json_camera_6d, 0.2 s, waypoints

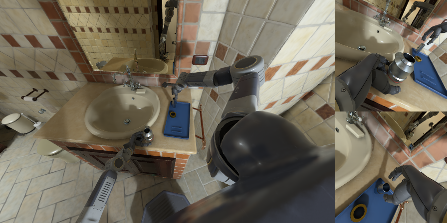R 54 -117 843, 0 67 75, -16 -74 66, 50, tips 15 14 124, 24 79 126, 6 79 125, -10 40 66, -21 40 59. L -132 169 711, 77 4 64, 46 66 -59, 48, tips 15 -3 124, 15 -90 126, 7 -43 74, -10 -40 66, -21 -39 59. Base. Head -35 48. Camera 671, 0 -67 -75
{"right": {"position": [0.054, -0.117, 0.843], "rotation": [-0.988, 0.116, -0.106, -0.157, -0.737, 0.657], "gripper": 0.050, "thumb": [0.015, 0.014, 0.124], "index": [0.024, 0.079, 0.126], "middle": [0.006, 0.079, 0.125], "ring": [-0.010, 0.040, 0.066], "little": [-0.021, 0.040, 0.059]}, "left": {"position": [-0.132, 0.169, 0.711], "rotation": [0.446, -0.748, -0.492, 0.458, 0.663, -0.593], "gripper": 0.048, "thumb": [0.015, -0.003, 0.124], "index": [0.015, -0.090, 0.126], "middle": [0.007, -0.043, 0.074], "ring": [-0.010, -0.040, 0.066], "little": [-0.021, -0.039, 0.059]}, "base": [0.000, 0.000, 0.000], "head": [-0.604, 0.840]}

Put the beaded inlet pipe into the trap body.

{"right": {"position": [0.054, -0.112, 0.847], "rotation": [-0.988, 0.116, -0.106, -0.157, -0.738, 0.657], "gripper": 0.046, "thumb": [0.015, 0.018, 0.124], "index": [0.024, 0.077, 0.126], "middle": [0.007, 0.079, 0.125], "ring": [-0.010, 0.040, 0.066], "little": [-0.022, 0.040, 0.059]}, "left": {"position": [-0.131, 0.169, 0.711], "rotation": [0.446, -0.748, -0.492, 0.458, 0.663, -0.593], "gripper": 0.048, "thumb": [0.015, -0.003, 0.124], "index": [0.015, -0.091, 0.126], "middle": [0.007, -0.043, 0.074], "ring": [-0.010, -0.040, 0.065], "little": [-0.022, -0.039, 0.058]}, "base": [0.000, 0.000, 0.000], "head": [-0.603, 0.840]}
